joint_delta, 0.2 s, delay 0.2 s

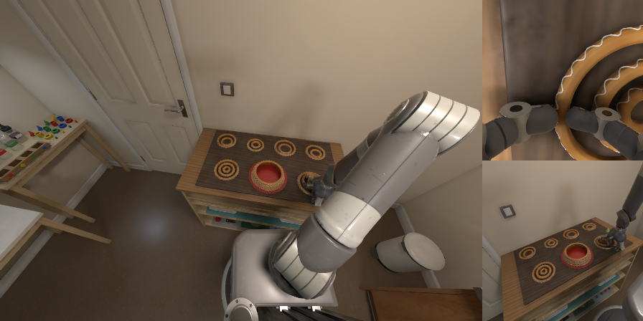R joints 46 41 8 127 -13 7 -21, 420 -259 18, 14 -2 -99, 98 -16 15, 7, tips 0 -17 158, 30 111 167, 0 13 160, -30 111 167. Torso joints 860. Base. Camera 14 156 872, 61 0 -79, 0 -100 0

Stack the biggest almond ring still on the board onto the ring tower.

R474503485474491558496493t500507496i500494504m500489494r500494504 B500500500
